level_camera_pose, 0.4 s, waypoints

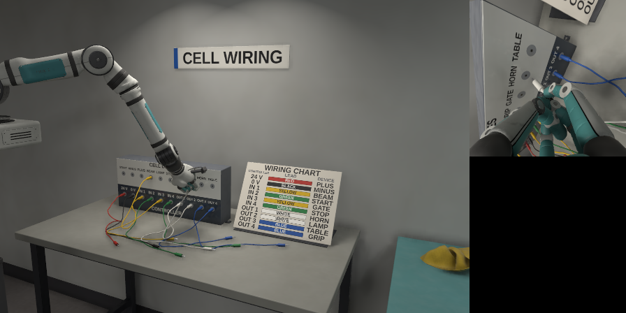R -176 467 1583, 30 71 64, -78 57 -27, 16, tips 0 28 98, 6 -6 142, -7 -11 122, -5 3 142, -26 -8 109. Base. Camera 643, 0 20 98, 100 -1 0
R456617646530571564422557473016t500500500i500500500m500500500r500500500l500500500 B500500500

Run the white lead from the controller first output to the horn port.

R456616646532568567423559477016t500499502i492506494m498498496r507494494
